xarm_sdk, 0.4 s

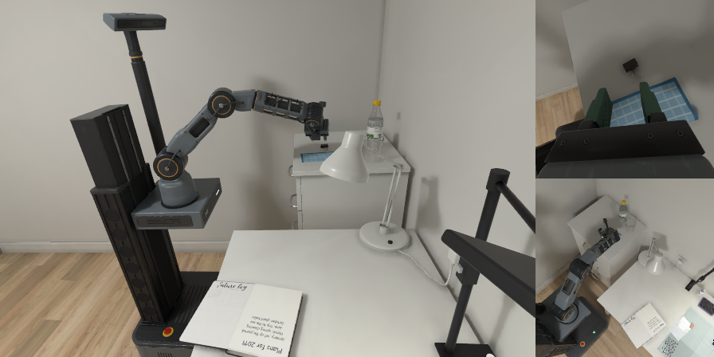R 645 223 1038, 14 72 -68, 98 -18 1, 45. Camera 579 -1004 1435, -13 89 -43, 99 10 -9
arm.set_servo_cartesian([644.7, 223.4, 1037.7, 178.8, -47.5, 80.5])
arm.set_gripper_position(404)

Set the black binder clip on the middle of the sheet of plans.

arm.set_servo_cartesian([668.4, 270.3, 1032.5, 181.3, -50.5, 87.6])
